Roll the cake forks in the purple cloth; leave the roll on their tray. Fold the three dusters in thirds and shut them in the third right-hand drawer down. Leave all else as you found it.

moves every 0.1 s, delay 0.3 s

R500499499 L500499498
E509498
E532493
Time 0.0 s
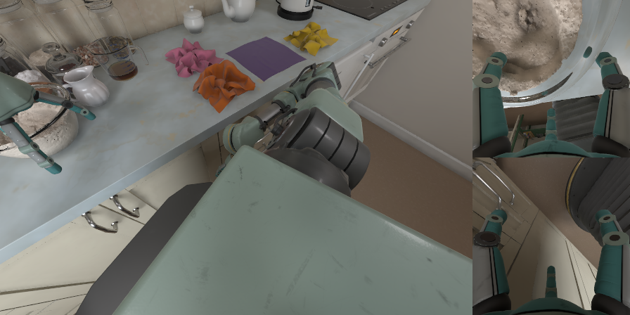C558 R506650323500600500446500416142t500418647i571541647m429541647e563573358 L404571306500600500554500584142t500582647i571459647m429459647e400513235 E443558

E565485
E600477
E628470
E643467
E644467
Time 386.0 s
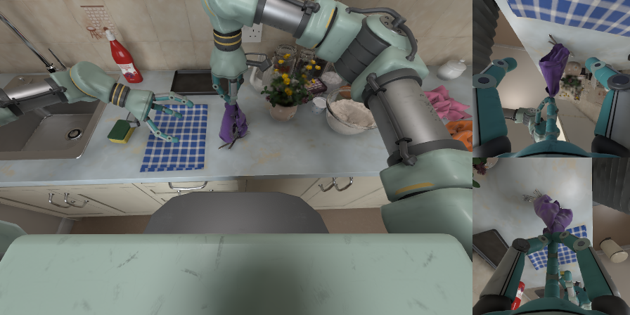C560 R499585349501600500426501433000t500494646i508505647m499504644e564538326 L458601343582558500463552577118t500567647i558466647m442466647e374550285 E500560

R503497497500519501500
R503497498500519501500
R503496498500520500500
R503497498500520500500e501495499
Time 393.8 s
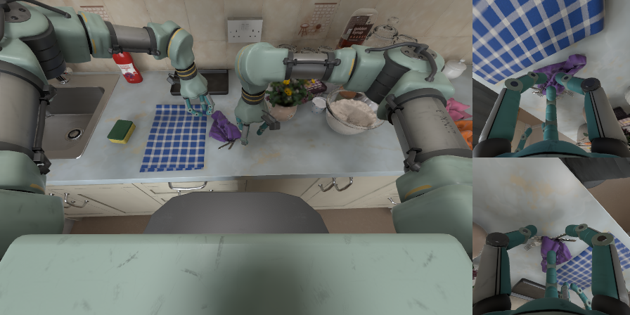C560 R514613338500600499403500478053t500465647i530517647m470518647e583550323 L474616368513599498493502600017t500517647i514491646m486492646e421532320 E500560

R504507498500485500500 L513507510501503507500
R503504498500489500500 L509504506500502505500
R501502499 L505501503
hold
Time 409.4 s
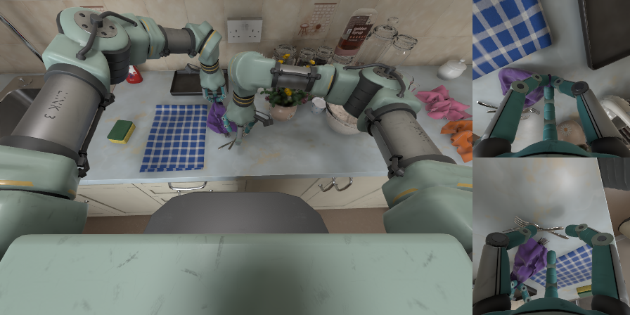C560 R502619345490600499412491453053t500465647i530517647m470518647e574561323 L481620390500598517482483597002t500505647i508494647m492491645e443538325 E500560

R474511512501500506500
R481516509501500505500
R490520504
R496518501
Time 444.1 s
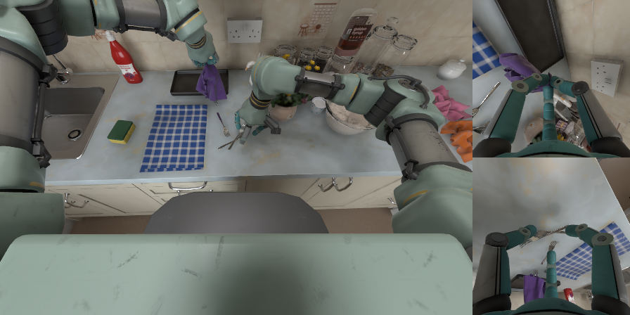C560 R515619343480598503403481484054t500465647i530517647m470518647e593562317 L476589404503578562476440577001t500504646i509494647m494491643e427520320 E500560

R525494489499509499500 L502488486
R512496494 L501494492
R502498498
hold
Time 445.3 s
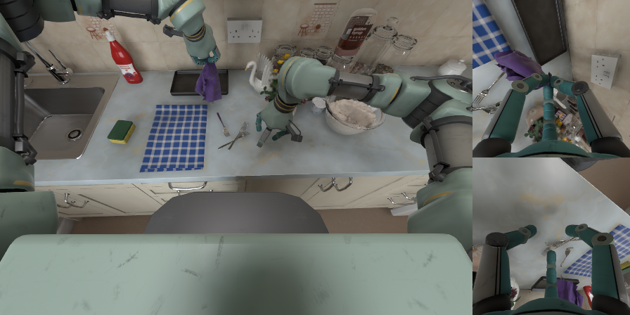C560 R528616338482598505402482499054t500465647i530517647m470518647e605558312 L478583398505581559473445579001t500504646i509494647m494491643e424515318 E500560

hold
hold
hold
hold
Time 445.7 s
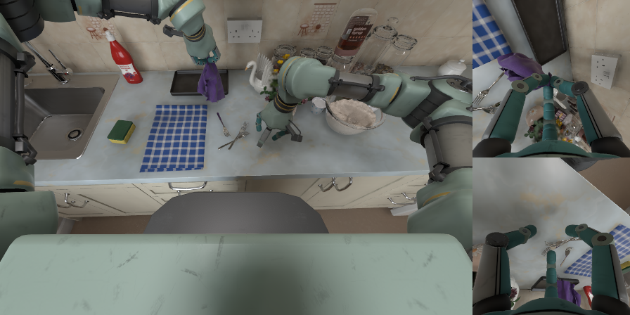C560 R528616338482598505402482500054t500465647i530517647m470518647e605558312 L478583398505581559473445579001t500504646i509494647m494491643e424515317 E500560

hold
hold
hold
hold
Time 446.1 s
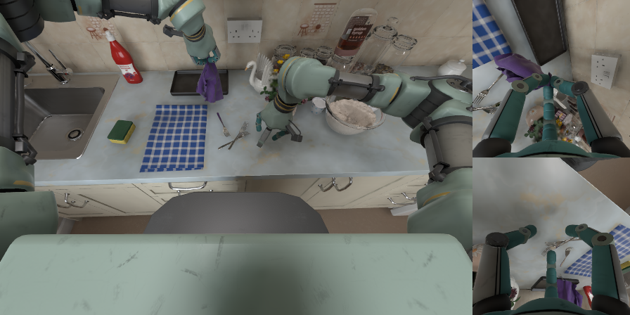C560 R528616338482598505402482499054t500465647i530517647m470518647e605558312 L478583398505581559473445579001t500504646i509494647m494491643e424515318 E500560

hold
hold
hold
hold
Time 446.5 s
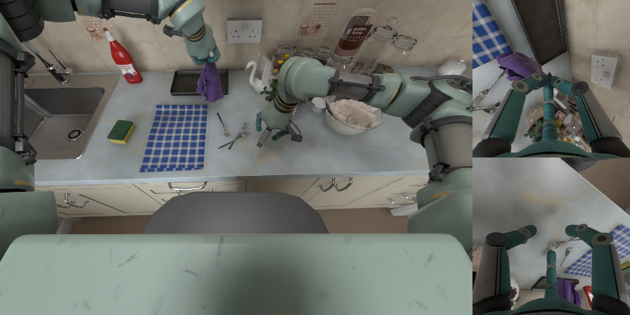C560 R528616338482598505402482499054t500465647i530517647m470518647e605558312 L478583398505581559473445579001t500504646i509495647m494491643e424515318 E500560

hold
hold
hold
hold
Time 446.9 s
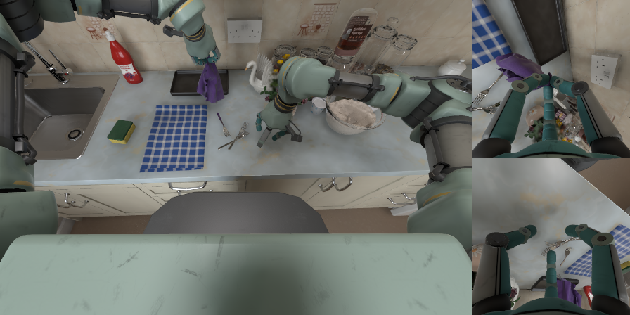C560 R528616338482598505402482499054t500465647i530517647m470518647e605558312 L478583398505581559473445579001t500504646i509495647m494491643e424515318 E500560

hold
hold
hold
hold
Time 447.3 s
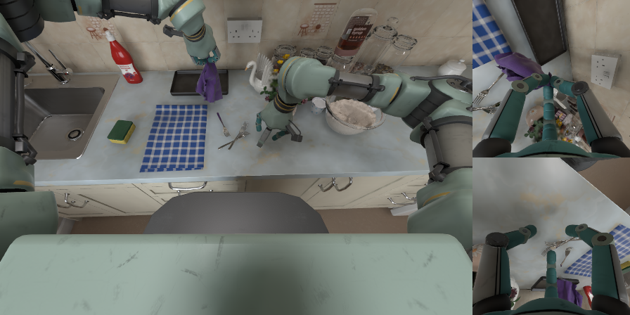C560 R528616338482598505402482499054t500465647i530517647m470518647e605558312 L478583398505581559473445579001t500504646i509495647m494491643e424515318 E500560

R502499498500501500500 L501499496500499499500
R516498495499507500500 L510498487497496496500
R532498490498514501500 L521497477493493491500
R545497487498519501500e538500472 L530496469491491488500
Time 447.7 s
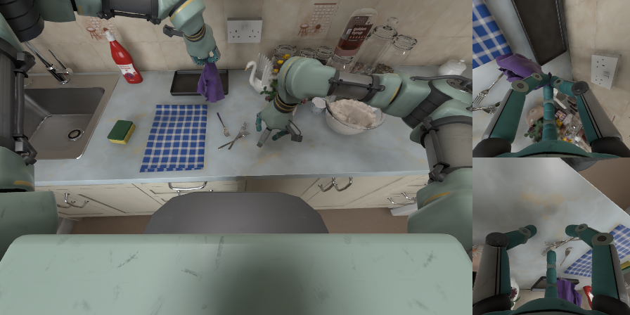C560 R528616338482598505402482500054t500465647i530517647m470518647e605558312 L478583398505581559473445579001t500504646i509495647m494491643e424515317 E500560

R550497485498520501500 L533497466490490486500
R550497486498520500500 L533497466490490486500
R549498487498520500500 L531498466489490486500
R547498487498520500500 L530498467489490486500
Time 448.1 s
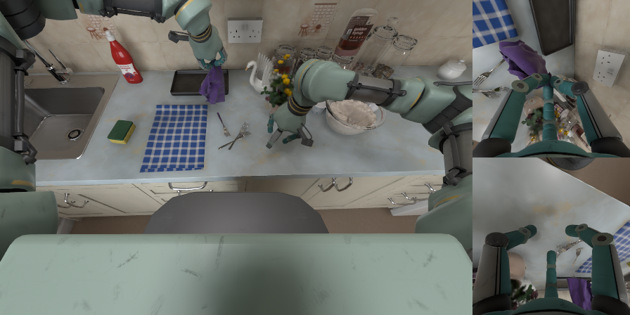C560 R543616334482598507404481521053t500465647i530517647m470518647e616558304 L488583388511585551457458580001t500504646i509495647m494491643e425514318 E500560

R547498487498520501500 L530498467490490486500
R548497486498520500500 L530498467490490486500
R548497486497521500500 L531498466490490487500e507505503
R548497486497521500500 L531498466489490486500e507505503
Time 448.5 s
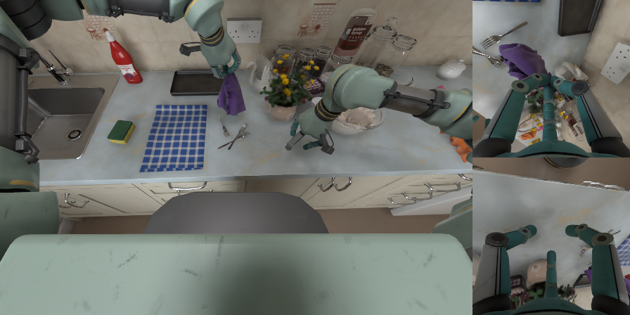C560 R558615331483598508411481542053t500465647i530517647m470518647e629555291 L498583378519588543443474578001t500504646i509495647m494491643e426515318 E500560

R548497487498520501500 L531497466490490486500e507507504
R548497487498520501500 L530497467490489486500e506511505
R546497487498520500500 L530498468490490487500e506511505
R540499489498518500500 L533499471489490489500
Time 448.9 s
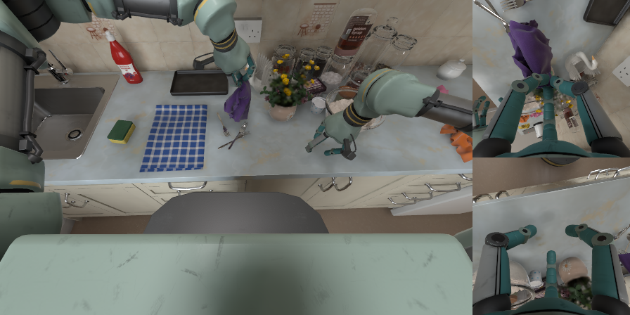C560 R575615327484598509424482563053t500465647i530517647m470518647e638552276 L509582367529589535431493572001t500504646i509495647m494491643e428516319 E500560

R534500492499516500500 L535500474489491491500
R529500495500515501500 L539500477489491494500
R528500496500515501500 L539501479489492495500
R528500495500514501500 L539500479488492495500
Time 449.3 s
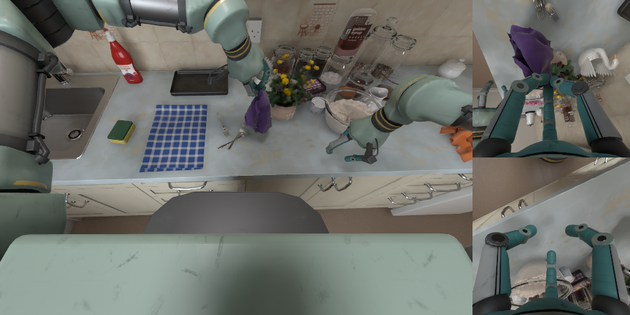C560 R591615323486598511442483580053t500465647i530517647m470518647e644550264 L523582356537589527422514562001t500504646i509495647m494491643e432519321 E500560

R527500495500514501500 L538500479488492494500
R527500495500514500500 L538500478489492494500
R527500495500514500500 L538501478489491494500
R527500495499514500500 L538500478489491495500
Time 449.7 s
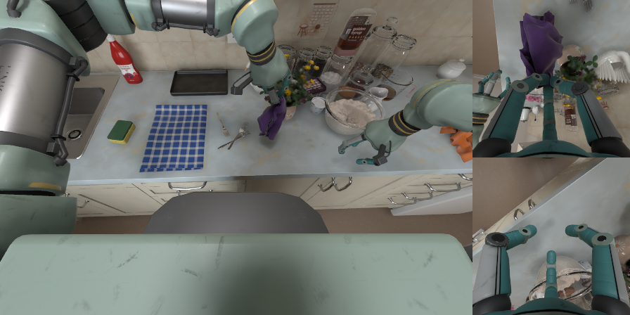C560 R601615322486598513457482589053t500465647i530517647m470518647e646548256 L537583349540590518418526551001t500504646i509495647m494490643e443522323 E500560

R528500495499514501500 L539500479489491495500
R527500495500515501500 L539500479489492495500
R528500495500515501500 L539500479489492494500
R527500495500514501500 L538500478489492494500
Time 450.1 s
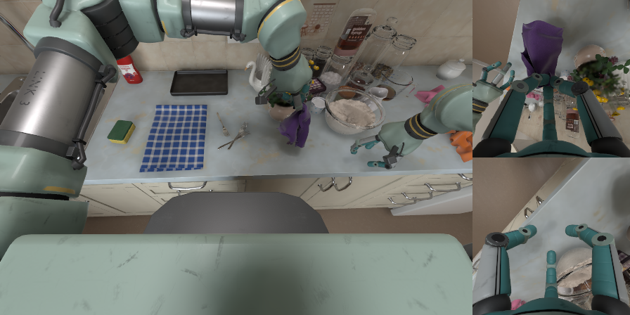C560 R610616321488598514471483594053t500465647i530517647m470518647e647547250 L549583342544589512415536539001t500504646i509495647m494490643e454526324 E500560

R527500495500514501500 L538500478489492494500
R527500495500514501500 L538501478489491494500
R526500495500514500500 L536501480489492495500
R517500497 L525500485493494496500
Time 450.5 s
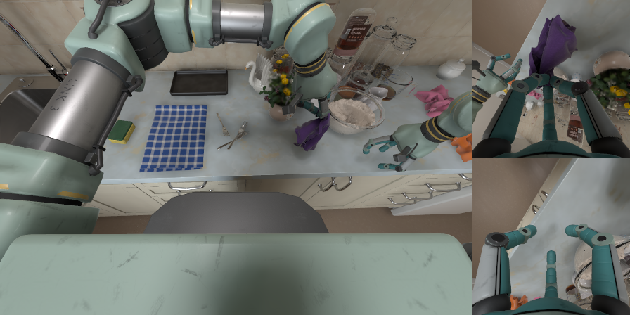C560 R620616320489598516488483598053t500465647i530517647m470518647e648546244 L563584335549587505415546525001t500504646i509495647m494490643e464530324 E500560

R508499498500505500500
hold
hold
hold
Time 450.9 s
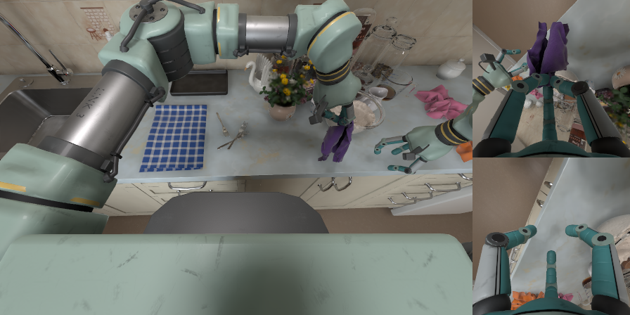C560 R627617319491598517500483598053t500465647i530517647m470518647e648545241 L573584330552585500416552514001t500504646i509495647m494490643e471534323 E500560

hold
L500499498500500500500
hold
hold
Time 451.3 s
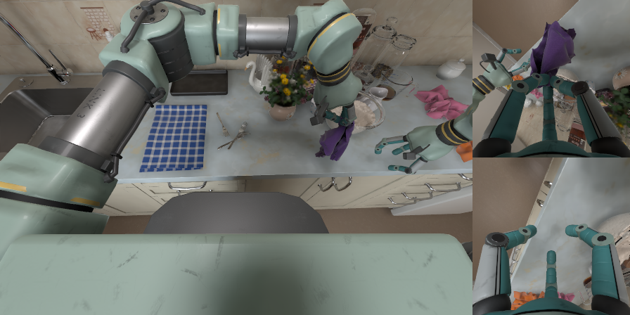C560 R627617319491598517501483598053t500465647i530517647m470518647e648545241 L573584330553585500416552514001t500504646i509495647m495490643e472534323 E500560

R498498499 L497501499
R496498500 L495505499
R495498501 L494509499
R494498501 L494511499
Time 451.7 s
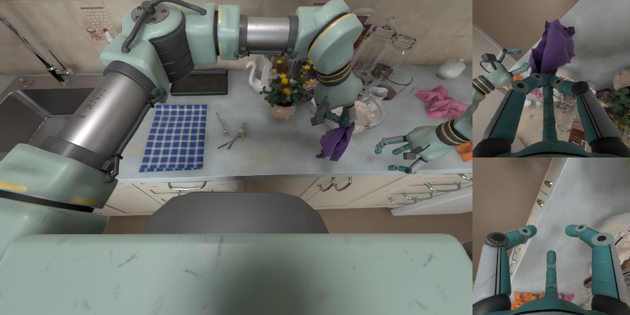C560 R627617319491598517501483598053t500465647i530517647m470518647e648545241 L573585330553585500416552514001t500504646i509495647m494490643e472534323 E500560

R494498501500499499500 L494511499
R494498501 L494511499
R491499502 L489512499
R486499505 L480513500500501501500
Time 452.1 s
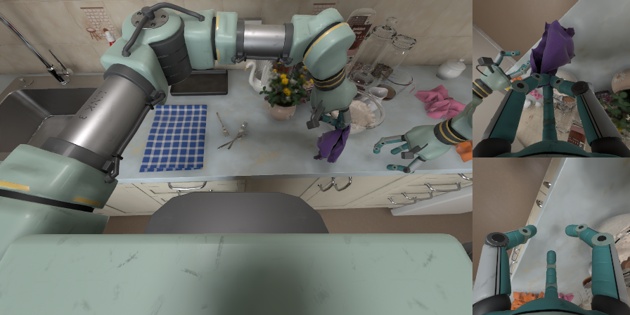C560 R625617320491598517501483599053t500465647i530517647m470518647e648545242 L572589330553585500416552514001t500504646i509495647m495490643e470537323 E500560

R482500507500500501500 L472513500501502501500
R480500509 L468513501501502502500
R480500509500500501500 L467513500
R479499509 L468513500501501502500e475502503
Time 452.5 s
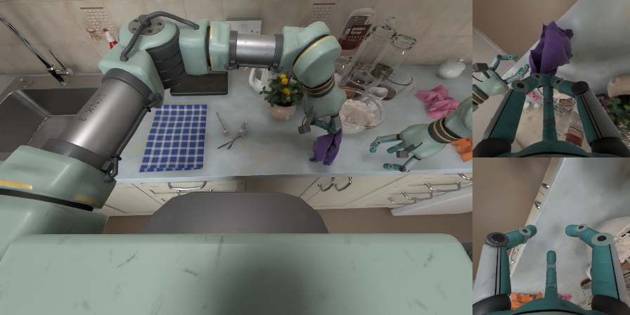C560 R622617321491598517500483599053t500465647i530517647m470518647e647546245 L566593330552585500416551515001t500504646i509495647m495490643e465539325 E500560

R479500509501500501500 L470515500501502502500
R476501509 L472517500501502502500
R474501510501500501500 L474520500501502502500
R473501510501500501500e496503521 L475521500501502502500
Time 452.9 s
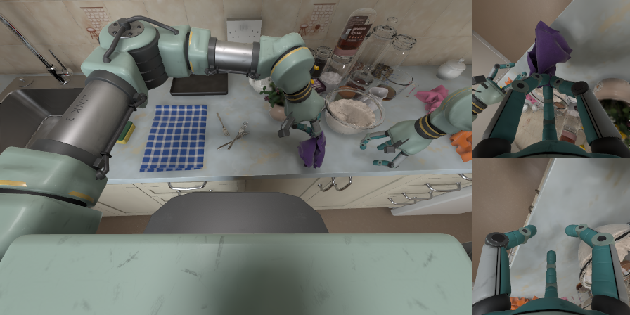C560 R615617325490598517500483599053t500465647i530517647m470518647e647547250 L556598331550586500415550517001t500504646i509495647m495490643e456540326 E500560

R473502511501500501500 L475521500501502502500
R473502511501500501500 L475521501501501502500
R473502511501500501500 L477520500501501502500
R474503510501500501500 L480519500501502502500
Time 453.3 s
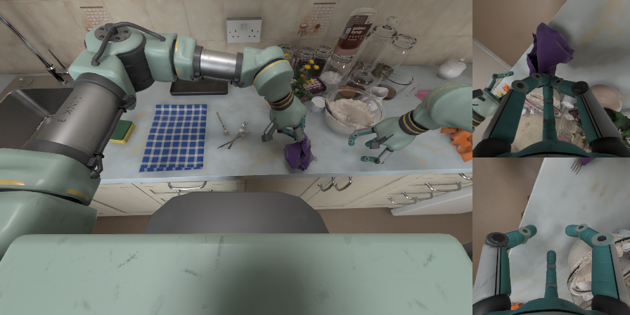C560 R605619329489598518501482598053t500465647i530517647m470518647e646549256 L546607331548588500414547520001t500504646i509495647m495490643e449544326 E500560

R475503510501500501500 L483516499501502502500
R475503510501500501500 L484515499501502502500
R475503511501500501500 L484515499501501502500
R475503511501500501500 L484515500501502502500
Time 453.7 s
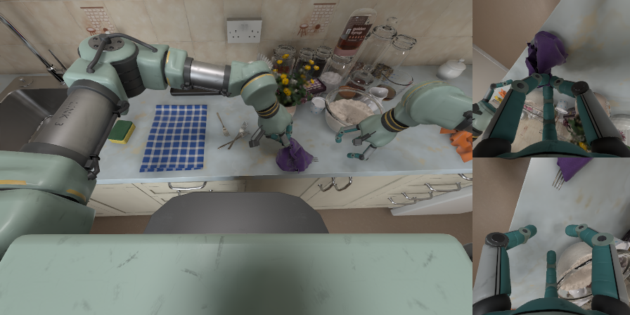C560 R598620333488597519501481598053t500465647i530517647m470518647e644551263 L540613332546589500414545522001t500504646i509495647m495490643e444547326 E500560

R480502509501500501500 L487512500
hold
L497501498500500501500
hold
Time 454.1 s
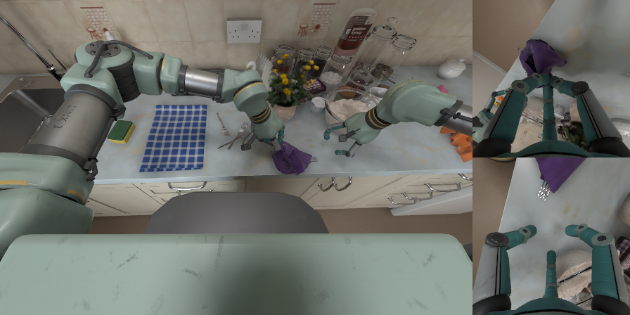C560 R590622337486597520501480598053t500465647i530517647m470518647e641553270 L535619332544590500413543524001t500504646i509495647m495490643e441549326 E500560

L499498498
hold
hold
hold
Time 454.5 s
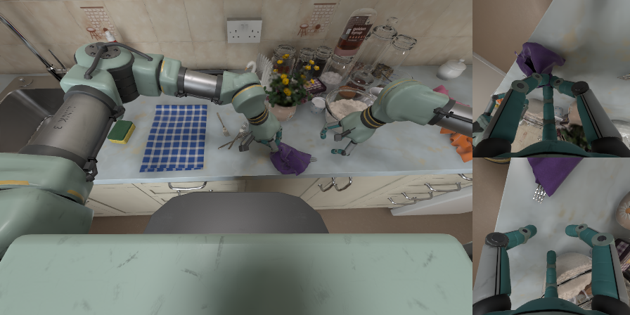C560 R589622337486597520501480598053t500465647i530517647m470518647e641554271 L534619332543590500413542524001t500504646i509495647m495490643e441549326 E500560

hold
hold
hold
hold
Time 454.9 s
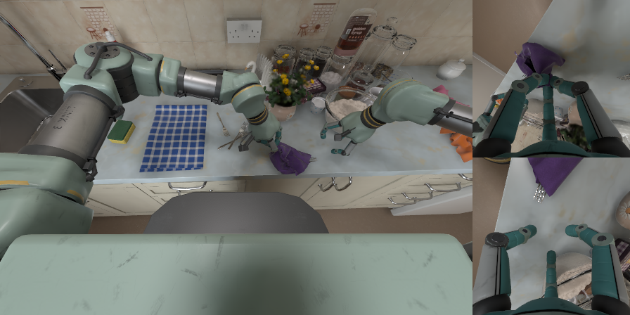C560 R589622337486597520501480598053t500465647i530517647m470518647e641554271 L534619332543590500413542524001t500504646i509495647m495490643e440549326 E500560

hold
hold
L499499499
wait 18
R495500498
R490502498
R484505497
R480506498
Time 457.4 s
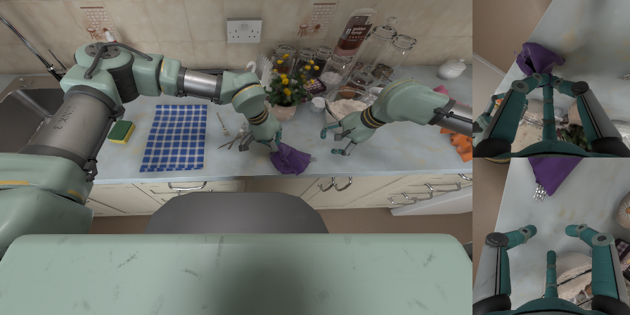C560 R589622337486597520501480598053t500465647i530517647m470518647e641554271 L534619332543590500413542524001t500504646i509495647m495490643e441549326 E500560

R476507497501500500500
R476507497
R479510497
R484512498
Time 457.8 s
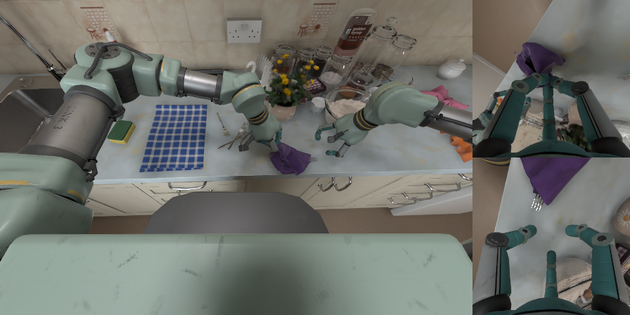C560 R583624337486597521501479598053t500465647i530517647m470518647e639556274 L534619332543590500413542524001t500504646i509495647m495490643e441550326 E500560

R491513499
R496512499
R499507498
hold
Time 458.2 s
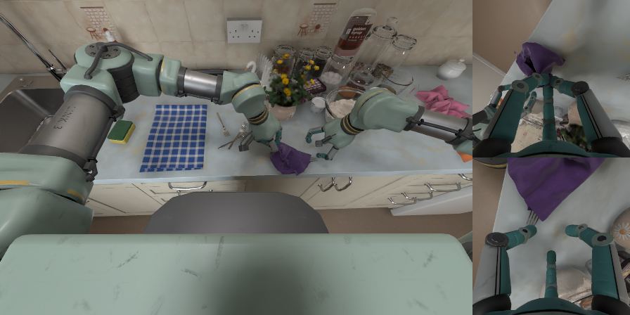C560 R577628336486597521501479598053t500465647i530517647m470518647e637559278 L535619332543590500413542524001t500504646i509495647m495490643e441549326 E500560

hold
hold
R499499499
hold
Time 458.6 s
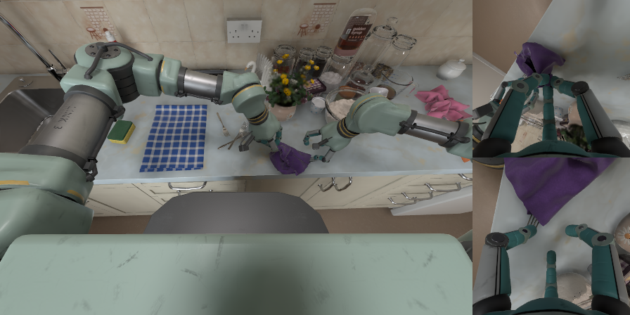C560 R577631336486597521501479598053t500465647i530517647m470518647e637560278 L535619332543590500413542524001t500504646i509495647m495490643e441549326 E500560

hold
R498499500
hold
hold
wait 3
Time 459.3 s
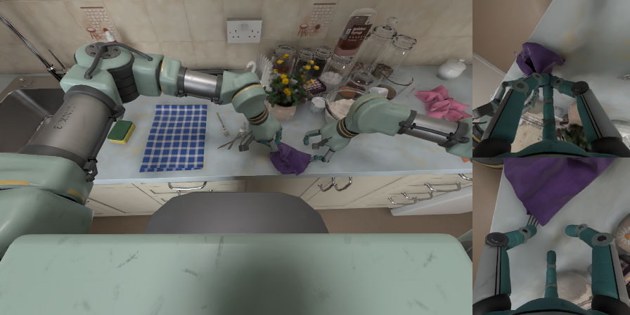C560 R576631336486597521501479598053t500465647i530517647m470518647e636560278 L535619332543590500413542524001t500504646i509495647m495490643e441549326 E500560

R499500498
R499502498
R499503498
R499504499
R499504499
R499504499500500499500
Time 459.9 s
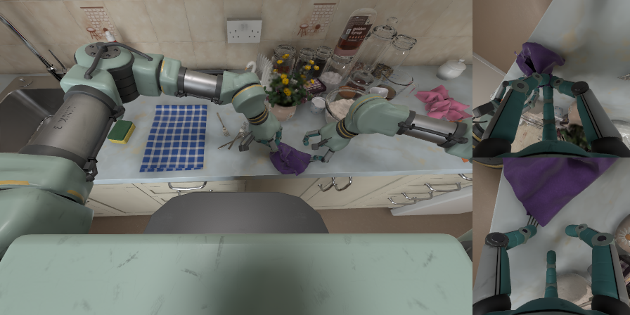C560 R577632336486597521501479598053t500465647i530517647m470518647e636560278 L535619332543590500413542524001t500504646i509495647m495490643e441549326 E500560

R499503499
R499504499
R499505499
R499506499500500500500
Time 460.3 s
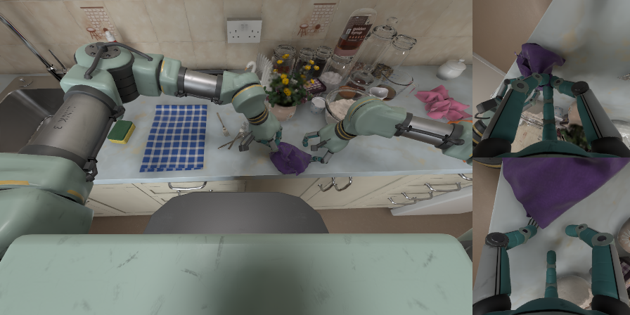C560 R576633336486597521501479598053t500466646i530517647m470518647e636561278 L535619332543590500413542524001t500504646i509495647m495490643e441550326 E500560

R499498500
hold
Rt500497502
Rt500498501
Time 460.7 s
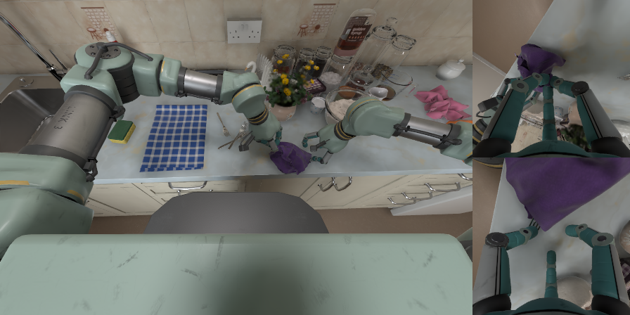C560 R577634337487597520501480598052t500467646i530517647m470518647e636561279 L535619332543590500413542524001t500504646i509495647m495490643e441550326 E500560

Rt500498501
hold
hold
R500500499t500498500
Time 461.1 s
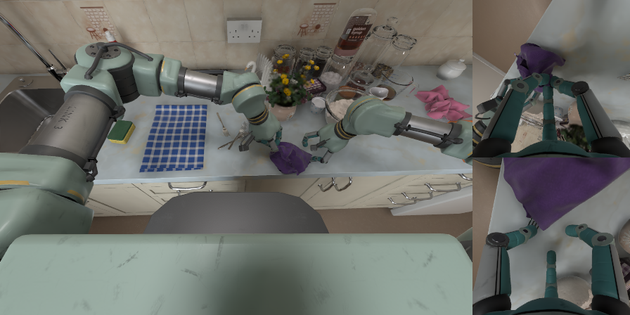C560 R576633336487597520501480598053t500466647i530517647m470518647e636561279 L535619332543590500413542524001t500504646i509495647m495490643e441550326 E500560

R500502499
R500503499
R499504499
R499504499
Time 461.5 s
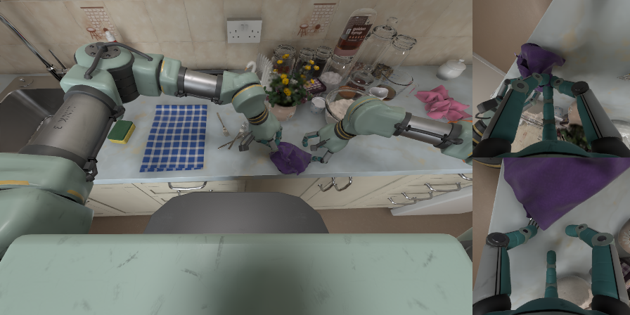C560 R577634336486597521501479598053t500466646i530517647m470518647e636561279 L535619332543590500413542524001t500504646i509495647m495490643e441550326 E500560

Rt500497501
hold
Rt500496502
hold
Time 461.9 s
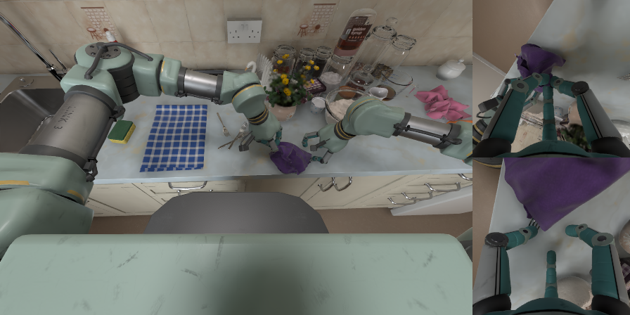C560 R577634337486597520501480598052t500467646i530517647m470518647e636561279 L535619332543590500413542524001t500504646i509495647m495490643e441550326 E500560

Rt500495502
hold
Rt500495502
L497498499
L495497499500501500500
Rt500495502 L492497499
Rt500494502 L492497498501501500500
L492497498501501501500
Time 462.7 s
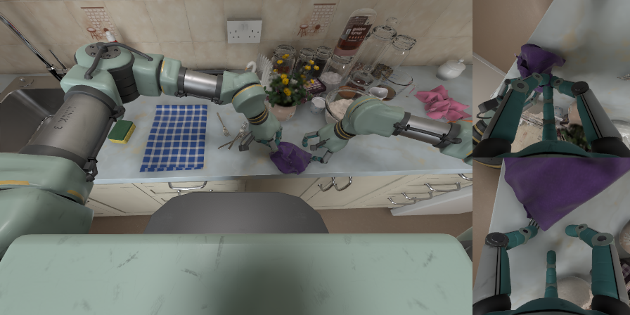C560 R577634337486597520501480598053t500466646i530517647m470518647e636561279 L534619332543590499413542524001t500504646i509495647m495490643e440549326 E500560

L492497498
L492497499501502501500
L492497499
Rt500494502 L492497498
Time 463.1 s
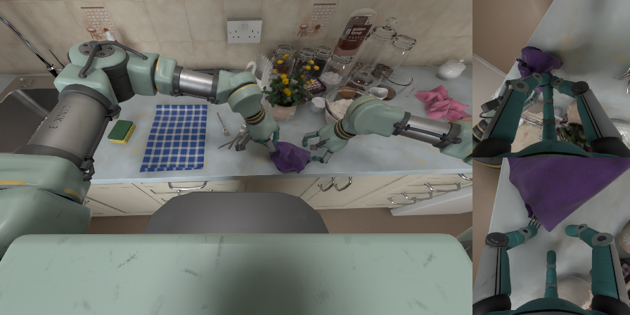C560 R577634337486597520501480598053t500466646i530517647m470518647e636561279 L532618332543590500413541526001t500504646i509495647m495490643e439548326 E500560

L492497498500501500500t500468474
L491497498
Rt500493503 L491497499501501501500
L491496499501501501500
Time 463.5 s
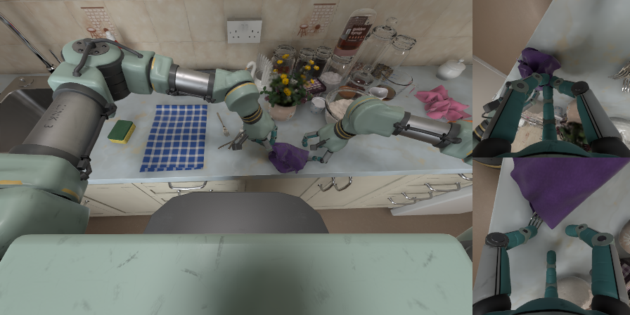C560 R576634337486597520501480598053t500466646i530517647m470518647e636561279 L529618331542591500413541527001t500504646i509495647m495490643e436548326 E500560

Rt500493502 L491496499
L490496499500501500500
L491496499500502500500
Rt500493502 L492497498
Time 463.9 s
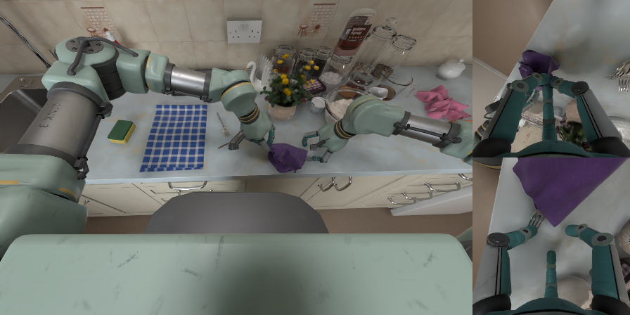C560 R576633337486597520501480598053t500466647i530517647m470518647e636561280 L527617331542591500413540529001t500504646i510495648m495490643e434547325 E500560

L493497498501502501500
L493497498
L493497498
L493497498500501500500
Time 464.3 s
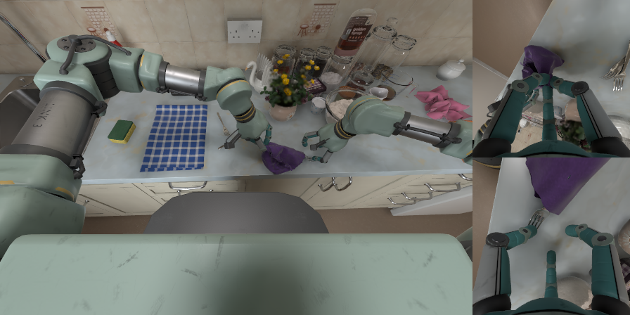C560 R577633337486597520501480598053t500466647i530517647m470518647e636561279 L524616331541591499413540531001t500504646i510495647m495490643e432546325 E500560

Rt500493501 L492497499
L492497499501501501500
Rt500492501 L492497498501501501500
L493497498501502501500
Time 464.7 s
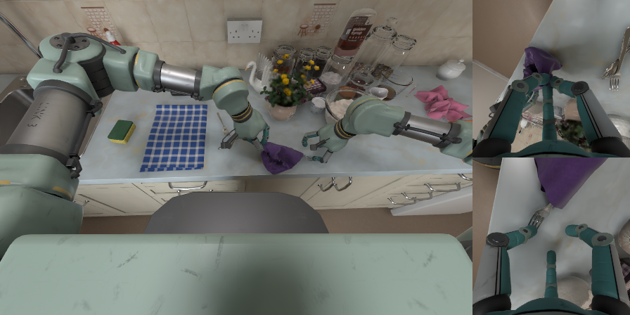C560 R576633337486597520501480598053t500466647i530517647m470518647e636561279 L522616330541591499414539532001t500504646i510495647m495490643e430545325 E500560

L493497498
Rt500493502 L493497499
L492497498501501500500
L492497498
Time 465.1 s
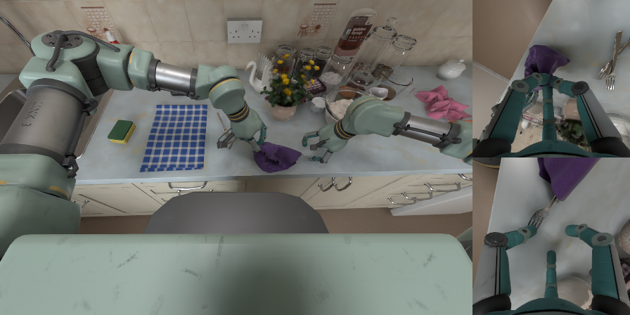C560 R576634337486597520501480598053t500465646i530517647m470518647e636561279 L520615330540592499414538534001t500504646i510495647m495490643e428544324 E500560

L493497498501502501500
L493497498i459522458
L493497499
L492498498500501500500
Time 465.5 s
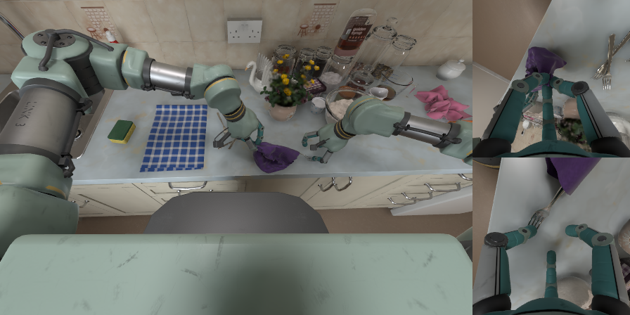C560 R577634337486597520501480598053t500465646i530517647m470518647e636561279 L517614330540592500414538535001t500503646i510496648m497489643e426543323 E500560

L492497498t500469475
L492497498501502500500m527525471
L493497498
Rt500493503 L493497499501502501500
